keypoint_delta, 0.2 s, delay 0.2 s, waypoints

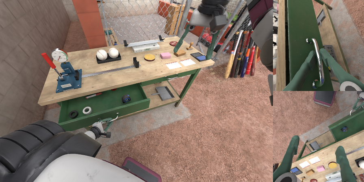R 208 190 351, 0 100 0, -90 0 45, 100. L -184 656 279, 40 53 75, 22 74 -64, 10. Camera 708, 0 77 64, 100 0 0

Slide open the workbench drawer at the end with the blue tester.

R501499498499501500499500500 L529494388523502478526522470
